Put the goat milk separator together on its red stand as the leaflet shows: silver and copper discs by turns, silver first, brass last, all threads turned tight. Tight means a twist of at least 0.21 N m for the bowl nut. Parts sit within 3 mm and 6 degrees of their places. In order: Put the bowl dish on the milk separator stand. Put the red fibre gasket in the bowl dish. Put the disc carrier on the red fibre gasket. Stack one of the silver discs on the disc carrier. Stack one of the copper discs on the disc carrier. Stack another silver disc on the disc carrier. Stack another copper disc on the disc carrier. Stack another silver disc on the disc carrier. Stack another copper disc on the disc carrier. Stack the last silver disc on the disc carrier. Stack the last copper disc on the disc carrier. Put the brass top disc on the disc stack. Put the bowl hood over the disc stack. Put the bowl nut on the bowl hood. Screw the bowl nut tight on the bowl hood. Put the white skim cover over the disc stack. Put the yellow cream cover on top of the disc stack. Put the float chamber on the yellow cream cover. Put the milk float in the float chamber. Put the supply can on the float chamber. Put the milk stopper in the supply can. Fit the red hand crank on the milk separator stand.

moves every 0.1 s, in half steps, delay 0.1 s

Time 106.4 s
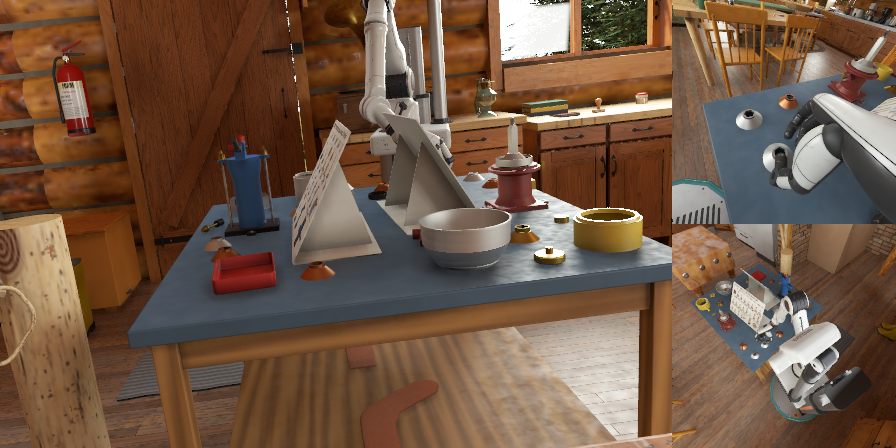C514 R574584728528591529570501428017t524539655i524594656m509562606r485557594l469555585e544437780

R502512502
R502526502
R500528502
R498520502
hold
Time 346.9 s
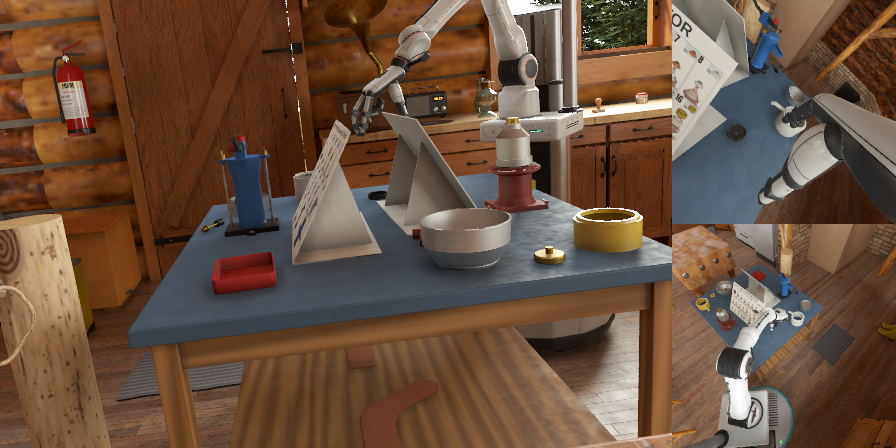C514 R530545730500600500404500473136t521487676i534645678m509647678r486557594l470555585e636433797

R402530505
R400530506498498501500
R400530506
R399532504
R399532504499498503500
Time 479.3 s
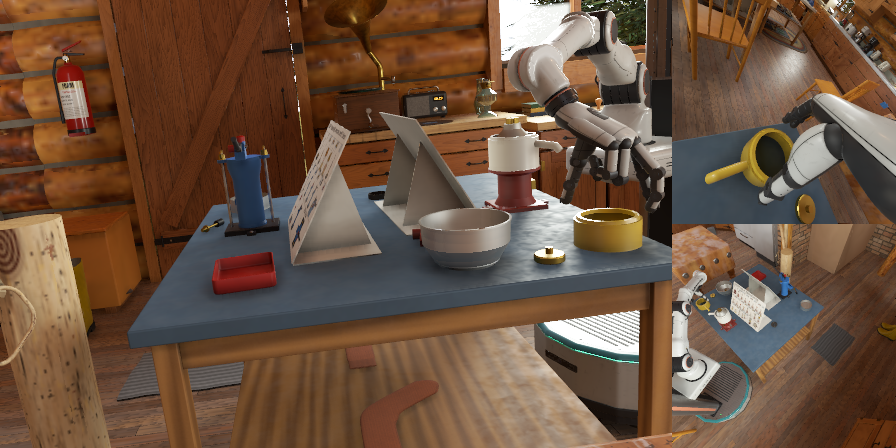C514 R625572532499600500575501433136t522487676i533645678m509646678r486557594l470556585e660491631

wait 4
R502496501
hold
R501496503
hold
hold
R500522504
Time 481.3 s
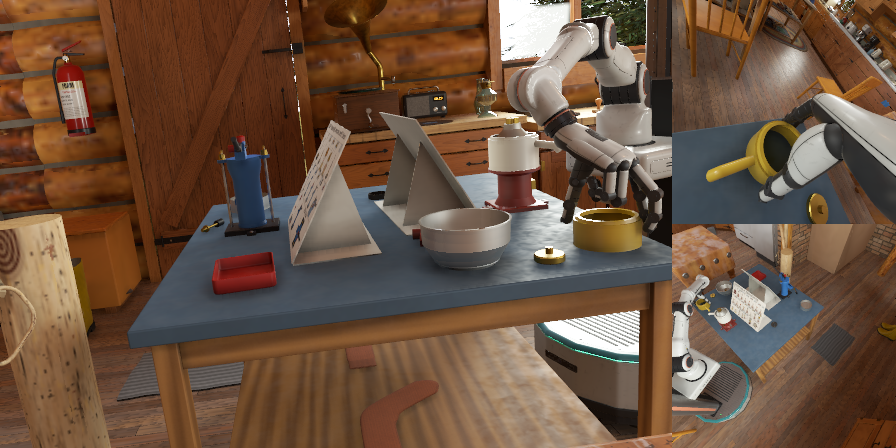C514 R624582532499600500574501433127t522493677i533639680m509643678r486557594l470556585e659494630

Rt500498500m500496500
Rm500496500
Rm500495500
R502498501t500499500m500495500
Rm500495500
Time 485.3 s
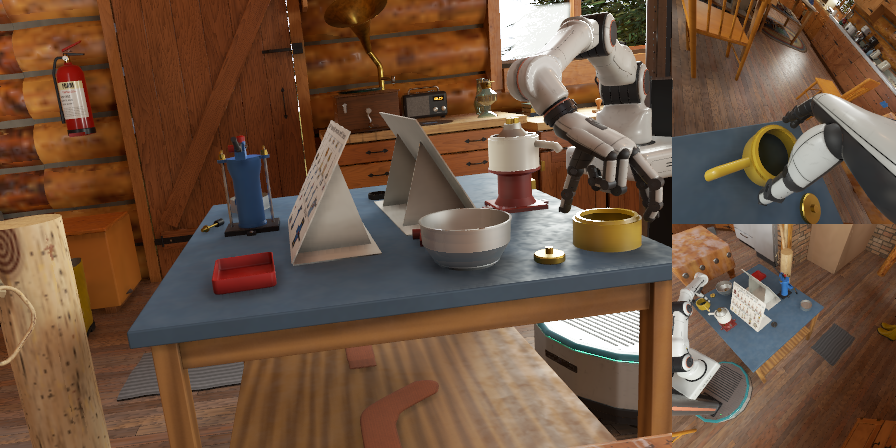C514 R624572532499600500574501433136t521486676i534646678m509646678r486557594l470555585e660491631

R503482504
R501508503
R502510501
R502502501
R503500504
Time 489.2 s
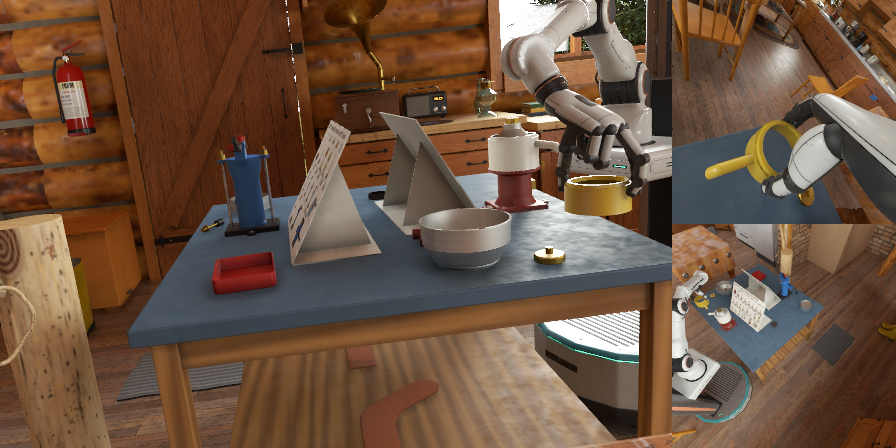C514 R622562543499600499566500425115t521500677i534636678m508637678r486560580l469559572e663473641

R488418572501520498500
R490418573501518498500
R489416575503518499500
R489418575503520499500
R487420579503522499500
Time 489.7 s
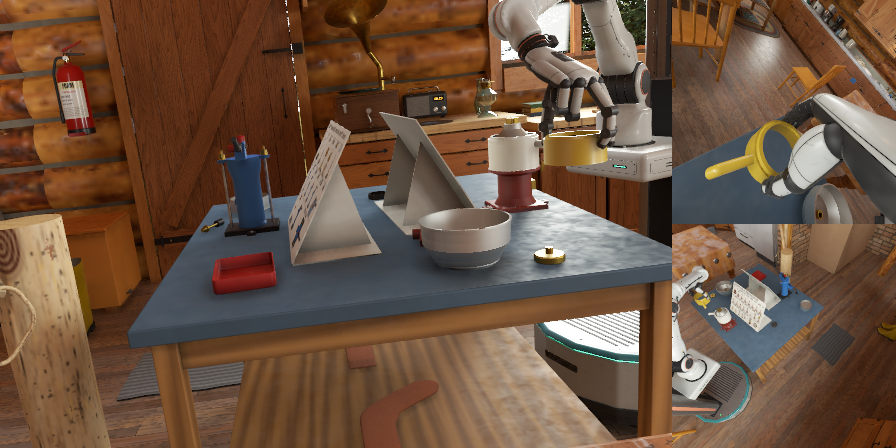C514 R619540563499600499551499414115t521500677i534636678m508637678r486561580l469559572e672454659

R486426580503522499500
R486430585503522499500
R487436588504522497500
R486438589504524497500
R483442592503524499500
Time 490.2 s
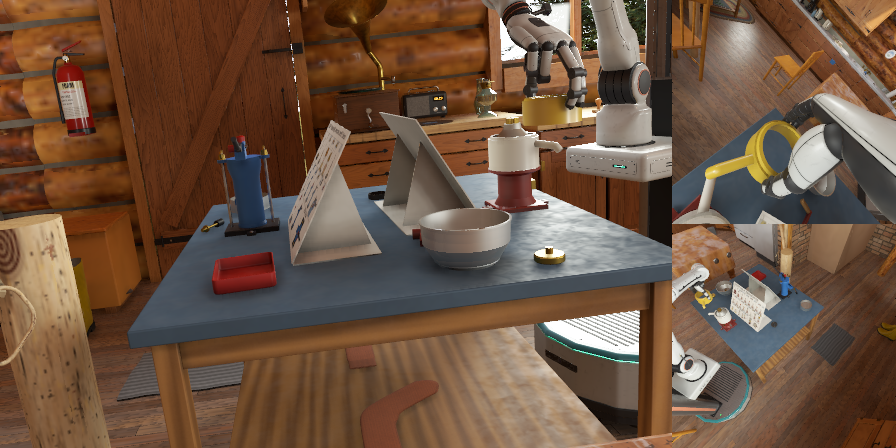C514 R616524583500600499533499406115t521500677i534636678m508637678r486561580l469559572e681445673

R483448595503524499500
R483464599503526499500
R482480603504528500500
R483492605504528500500
R483500601503528499500
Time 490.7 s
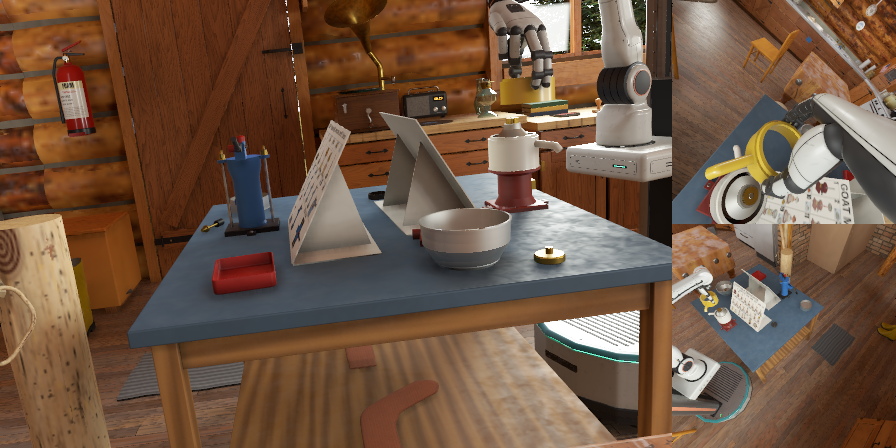C514 R611514613499600499506499400115t521500677i534636678m508637678r486561580l469559572e697438689

R485506582503524499500
R489508557503518499500
R494506533
R498500517
R498498508
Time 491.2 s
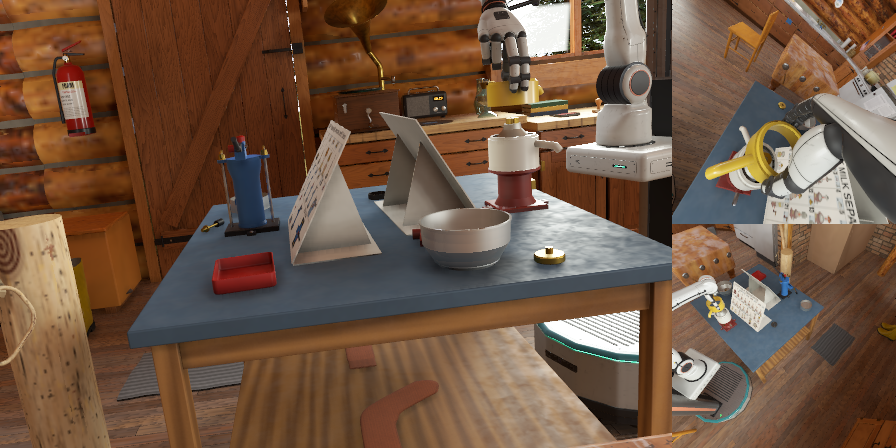C514 R608516627500600499492499400115t521500677i534636678m508637678r486561580l469559572e703438693

hold
R499498502503500499500
hold
hold
hold
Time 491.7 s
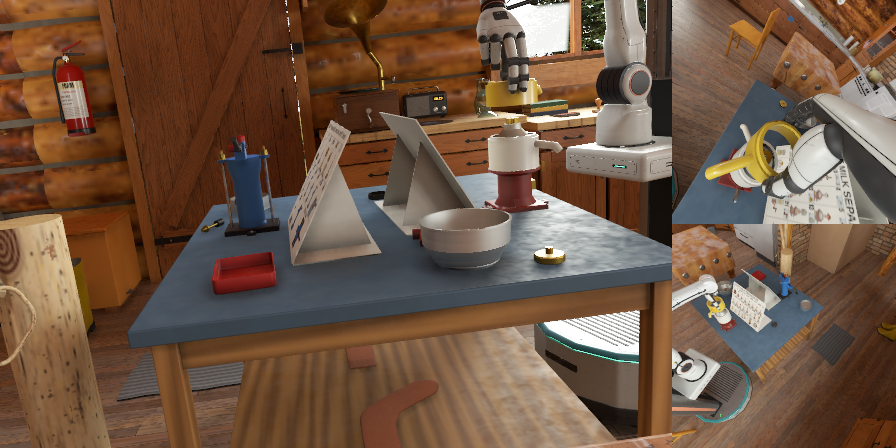C514 R608516627500600500492500400115t521500677i534636678m508637678r486561580l469559572e703438693

hold
R502516501
R502534501
R502552501
R500556500
R502546501
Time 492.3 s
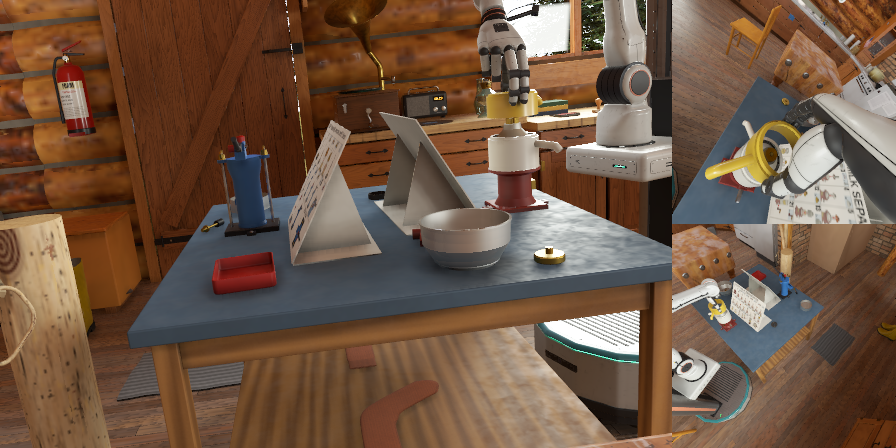C514 R608525627500600501492501400115t521500677i534636678m508637678r486561580l469559572e702438692

R502528501
R501514503499500502500
R501508503
R502502501
hold
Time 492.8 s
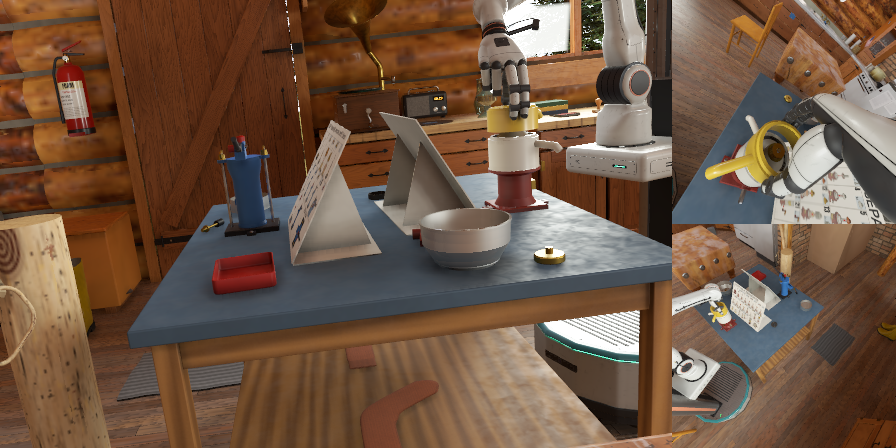C514 R608532627500600500492500400115t521500677i534636678m508637678r486561580l469559572e700438692

hold
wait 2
R499508502
R499518502503502499500
R499520502
R502514501
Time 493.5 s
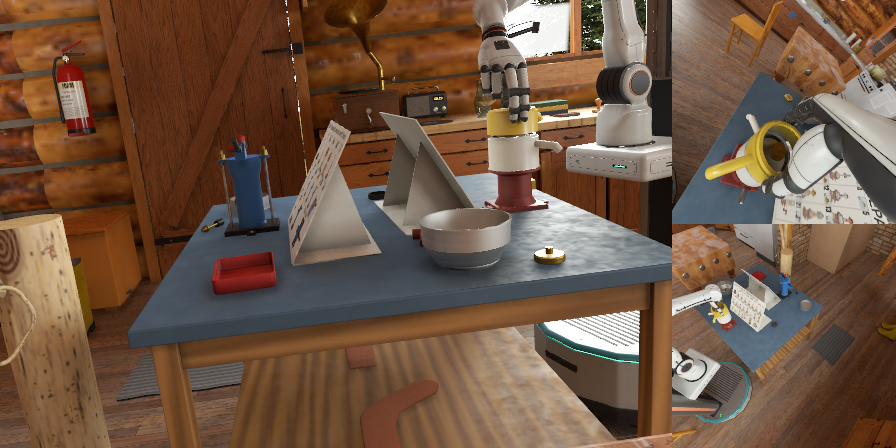C514 R608535627500600501491501400115t521500677i534636678m508637678r486561580l469559572e698438691

R502508501
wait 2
R502500501t501518501i500491501m500491500
Rt500506500i500497500m500497500
Rt500499500i500501500m500501500
Rt500499500i500501500m500501500
R501500503t500499500i500502500m500502500
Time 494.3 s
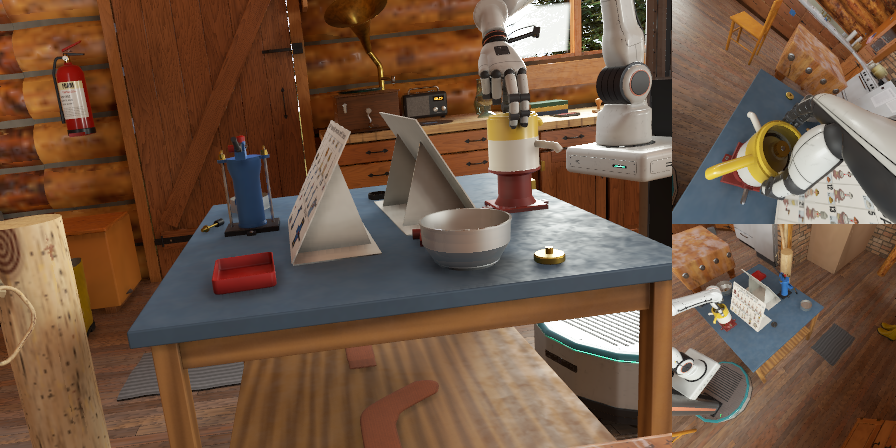C514 R608537627500600501491501400118t521498676i534637678m508638677r486561580l469559572e698438691

Rt500499500i500502500m500502500
Rt500494500i500505500m500505500r500499502l500499502
Rt500492500i500505500m500506500r500500505l501496504
Rm500503500r500499506l501498507
Rr500495506l501499505
Rr500496506
Rr500499507l500500502
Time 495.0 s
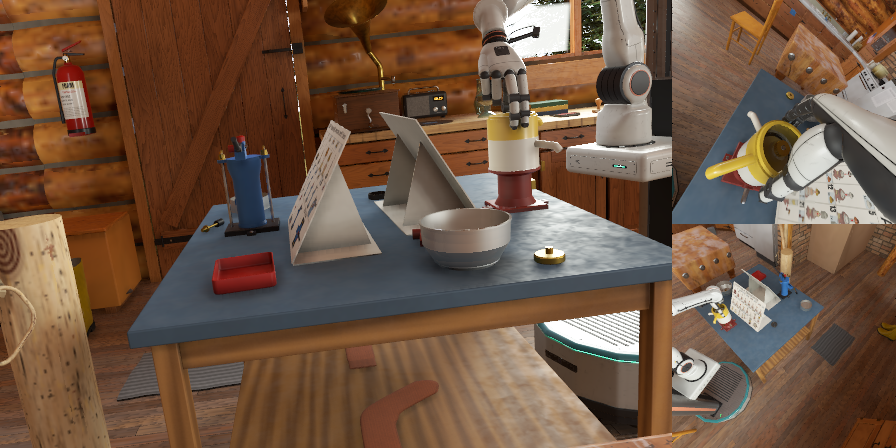C514 R608537627500600502491502400134t521489676i534644678m508644677r486558587l469556579e698438691

Rl500500502
Rl500500502
Rl501500502
R502494501l501500503
R502474501
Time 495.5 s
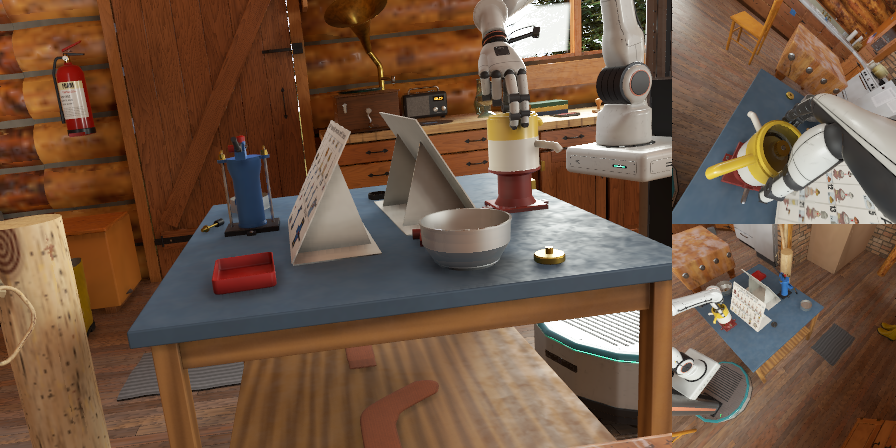C514 R608537627500600502491502400134t521489676i534644678m508644677r486557594l470556583e698438691

R502450505t500499500i500502500m501501500
R497434523500508500500t500498500m501503501
R492432547500518500500i500502500m500502500
R484448575500526500500
R477470594500532500500
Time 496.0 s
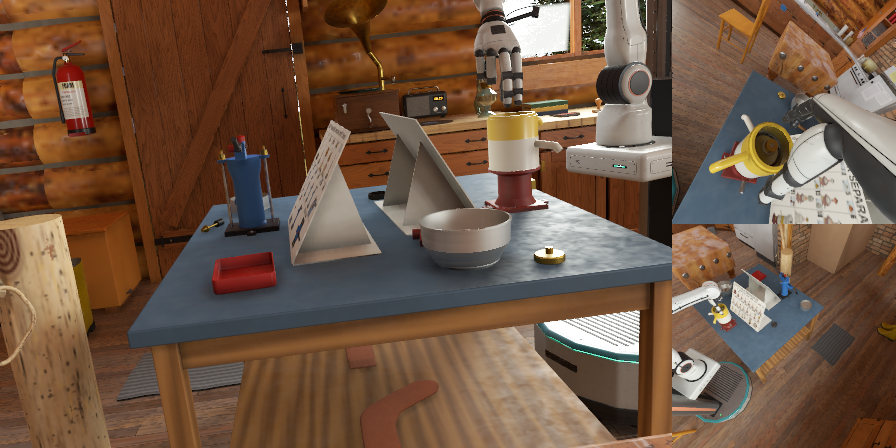C514 R607522634500600501482501402136t521487676i534647677m509646678r486557594l470556584e704438693

R472486605501538498500
R468496603501540498500
R462508602503540499500
R457516599502538501500
R453522597502538501500
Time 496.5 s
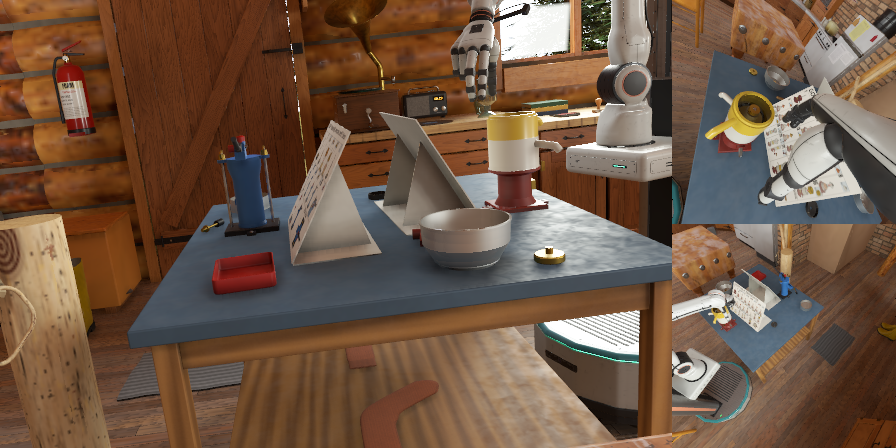C514 R598521661501600500448500414136t521487676i534647678m509646678r486557594l470556584e712437695

R450526594503538499500
R448530590504536500500
R442530587504536502500
R440530584504538502500
R435530584504538502500
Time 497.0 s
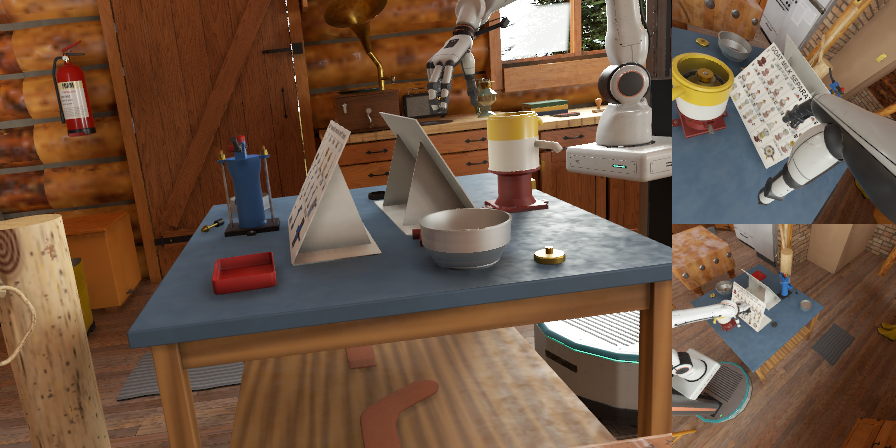C514 R584528686502600499422501437136t521487676i534647678m509646678r486557594l470556584e706437696

R432532582503538504500
R431532579503538504500
R431534575503536504500
R427536573503536504500
R423538569503536504500
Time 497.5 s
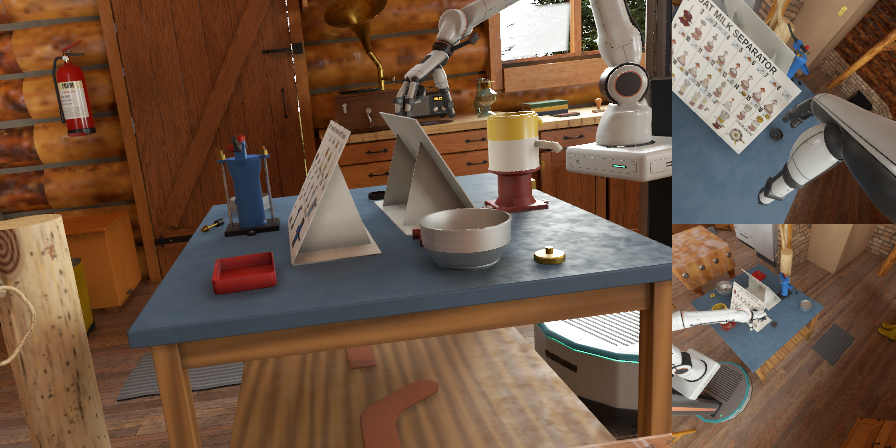C514 R563538710502600499404501472136t521487676i534646678m509646678r486557594l470556584e688440701

R421538563503534504500
R420540560503534504500
R419542558503534504500
R414542555503534504500
R414540551503532504500
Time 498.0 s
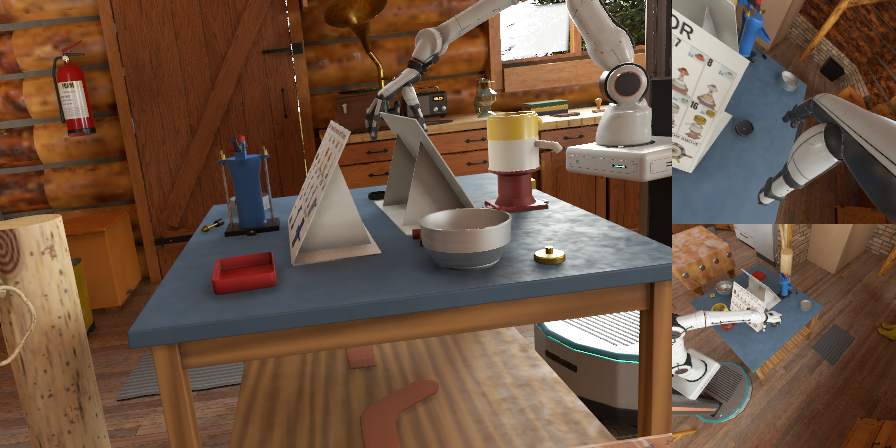C514 R543547725502600498400502501136t521487676i534646678m509646678r486557594l470556584e672447705

R413540548504532504500
R412540545504532504500
R412540545503532504500
R414540546503532504500
R424536540504528504500
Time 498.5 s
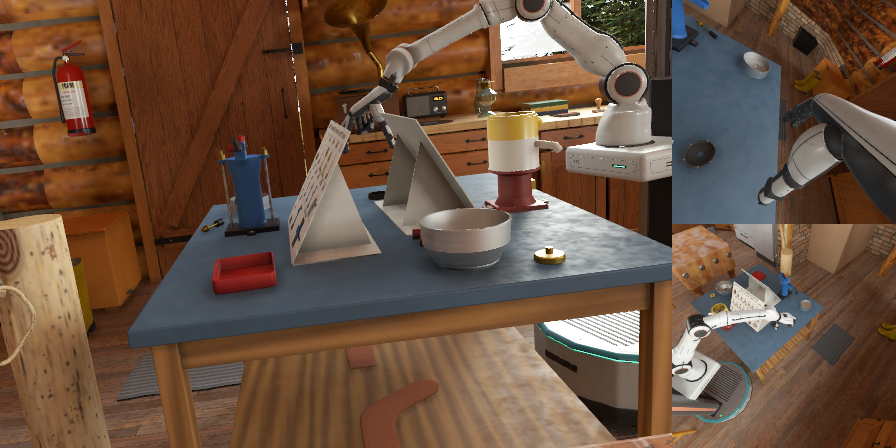C514 R519558739502600498405503531136t521487676i534647678m509646678r486557594l470556584e650462710

R441528528504522504500
R468514515
R488504505
hold
hold
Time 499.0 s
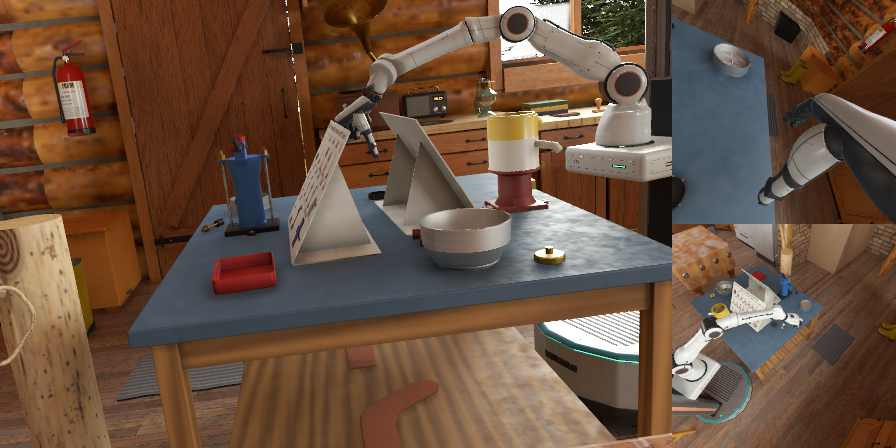C514 R509563745501600499410501543136t521487676i534647678m509646678r486557594l470556584e639476712

hold
hold
R502498496500502500500
R503498495
hold
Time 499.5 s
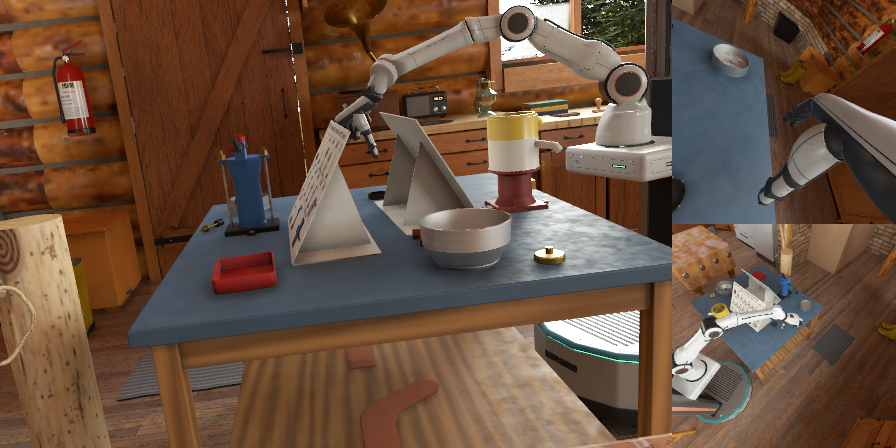C514 R509564744500600499410501543136t521487676i534647678m509646678r486557594l470556584e639476712

hold
R503498499
hold
B499499501
B498495503
B495488506
B492482509
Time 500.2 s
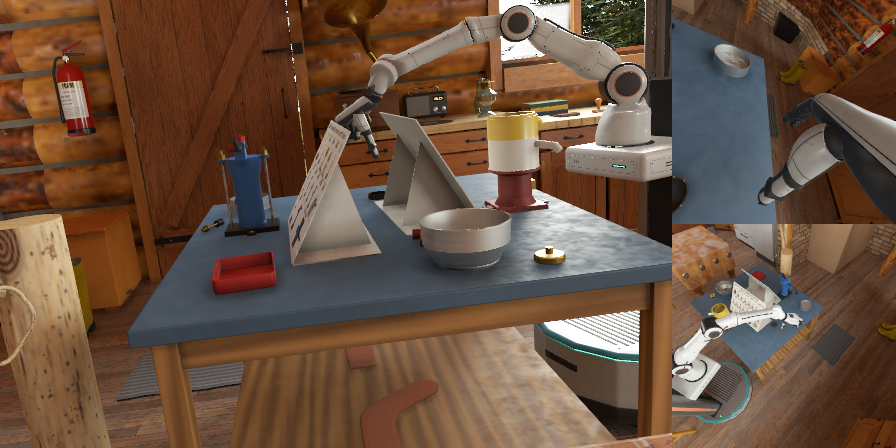C514 R508564744500600500410500543136t521487676i534647678m509646678r486557594l470556584e639475713

B490476513
B487470516
B485465519
B483460521
B481455524
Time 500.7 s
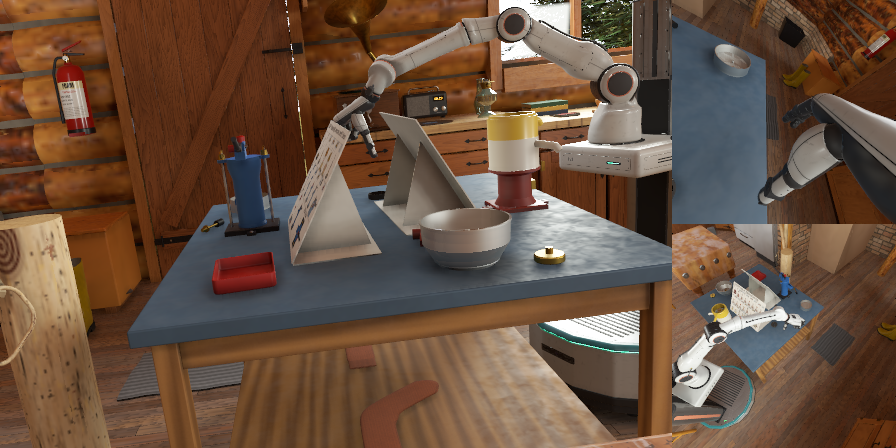C514 R506564749500600500407500537136t521487676i534647678m509646678r486557594l470556584e639475727

B479450527
B478446529
B477444530
B476441532
B475438534
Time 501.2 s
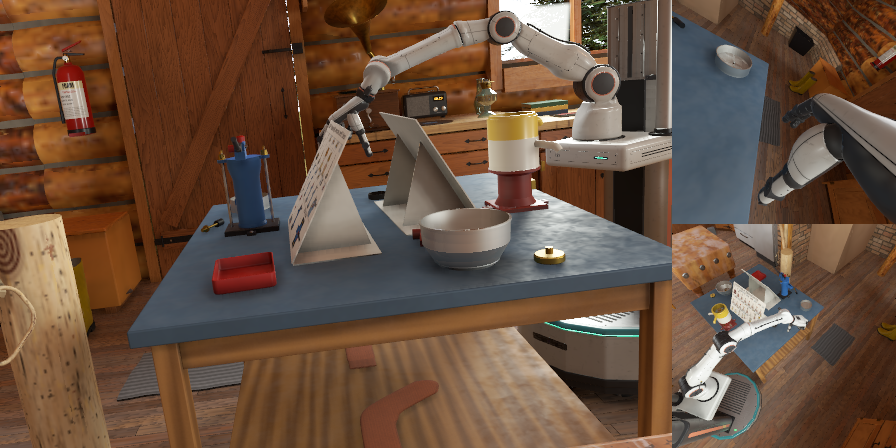C514 R502564757500600500403501526136t521487676i534647678m509646678r486557594l470556584e636475749

B474435535
B473434535
B473433535
B473434535
B473434535
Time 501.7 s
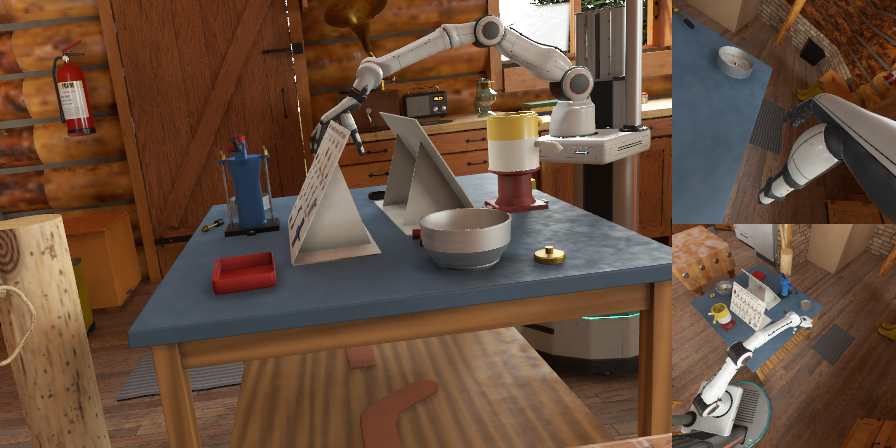C514 R495564766500600500401500513136t521487676i534647678m509646678r486557594l470556584e629475776

B473435535
B474437534
B475438534
B476440532
B477444530
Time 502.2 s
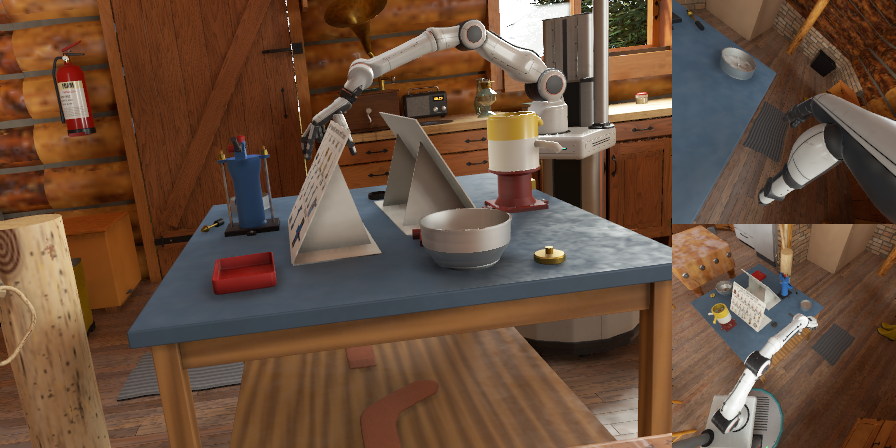C514 R489564772500600500400500501136t521487676i534647678m509646678r486557594l470556584e622476796

B479449527
B480452526
B482457523
B484461521
B486467518
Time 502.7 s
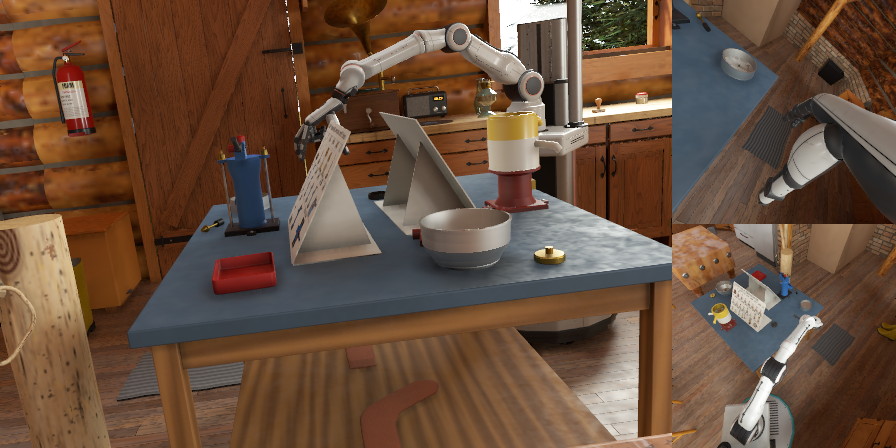C514 R482564778501600500400501490136t521487676i534647678m509646678r486557594l470556584e610475817

B488473515
B491478512
B494484508
B496491505
B499496503
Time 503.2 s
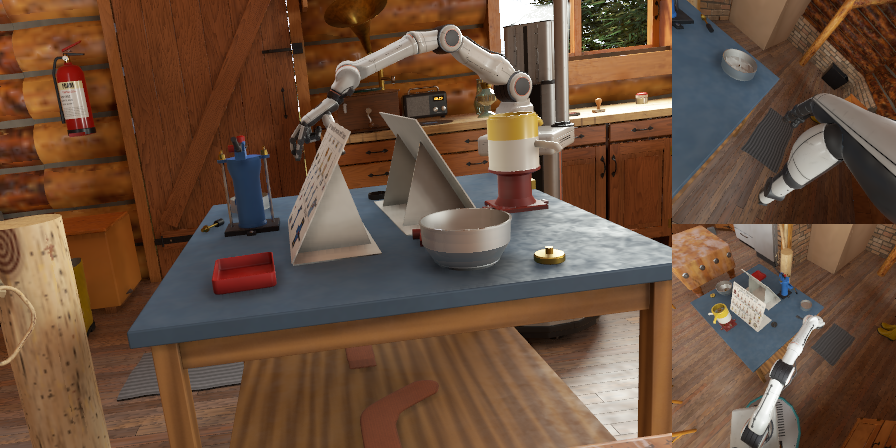C514 R479564779501600500401501486136t521487676i534647678m509646678r486557594l470556584e606475824

B503495503
B509488506
B516479511
B523470516
B528464519
